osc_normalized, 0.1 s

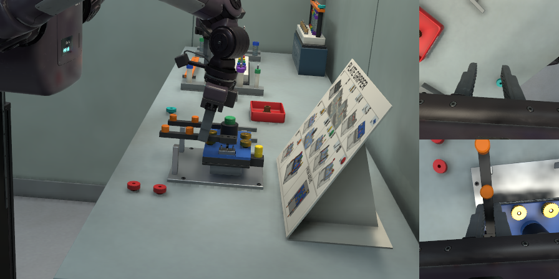R 481 -125 104, -19 -2 -98, -8 100 0, 13. L 441 304 182, 0 0 -100, -74 -67 0, 36. Base. Camera 653 -1411 525, -12 94 -32, 99 14 6

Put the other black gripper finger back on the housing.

[0.002, -0.001, -0.016, 0.000, 0.000, 0.000, 1.00, 0.000, 0.000, 0.000, 0.000, 0.000, 0.000, 0.34, 0.000, 0.000, 0.000]
